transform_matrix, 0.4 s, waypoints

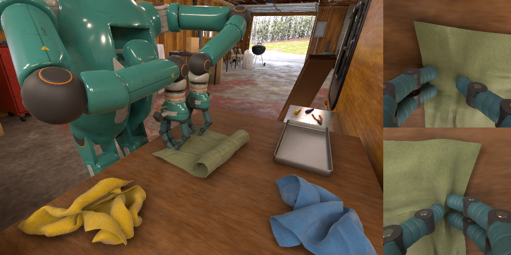R 313 -46 818, 0 0 -100, -100 -1 0, 2, tips 0 -11 146, 12 8 147, -12 7 147. L 316 84 818, 0 0 -100, 100 1 0, 20, tips 0 19 145, 12 -18 147, -12 -19 147. Base. Camera 655 -511 1138, -47 78 -41, 85 53 3
right matrix: 0.009 -1.000 -0.004 0.313 -1.000 -0.009 0.003 -0.046 -0.003 0.004 -1.000 0.818; gripper: 0.002; thumb: 0.000 -0.011 0.146; index: 0.012 0.008 0.147; middle: -0.012 0.007 0.147
left matrix: -0.011 1.000 0.003 0.316 1.000 0.011 -0.004 0.084 -0.004 0.003 -1.000 0.818; gripper: 0.020; thumb: 0.000 0.019 0.145; index: 0.012 -0.018 0.147; middle: -0.012 -0.019 0.147
base: 0.000 0.000 0.000

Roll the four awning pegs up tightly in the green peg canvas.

right matrix: 0.009 -1.000 -0.008 0.312 -1.000 -0.009 0.001 -0.046 -0.001 0.008 -1.000 0.815; gripper: 0.000; thumb: 0.000 -0.002 0.141; index: 0.012 -0.003 0.143; middle: -0.012 -0.003 0.143
left matrix: -0.011 1.000 0.005 0.315 1.000 0.011 -0.004 0.085 -0.004 0.005 -1.000 0.816; gripper: 0.022; index: 0.012 -0.021 0.148; middle: -0.012 -0.020 0.148
